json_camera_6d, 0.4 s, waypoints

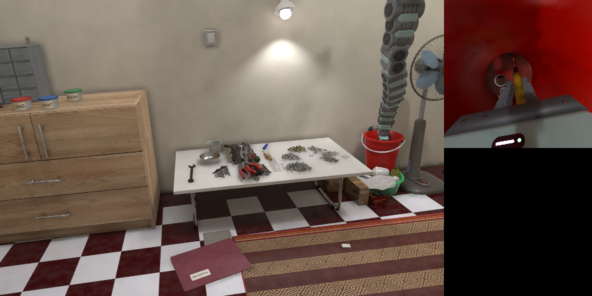R 1054 27 2243, 14 81 57, 20 -59 78, 25. Base. Camera 1065, -6 -94 -34
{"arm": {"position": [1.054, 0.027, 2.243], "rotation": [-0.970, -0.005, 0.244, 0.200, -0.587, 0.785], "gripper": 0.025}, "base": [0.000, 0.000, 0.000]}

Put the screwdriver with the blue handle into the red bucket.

{"arm": {"position": [1.040, -0.067, 2.213], "rotation": [-0.987, 0.022, 0.161, 0.122, -0.549, 0.827], "gripper": 0.042}, "base": [0.000, 0.000, 0.000]}
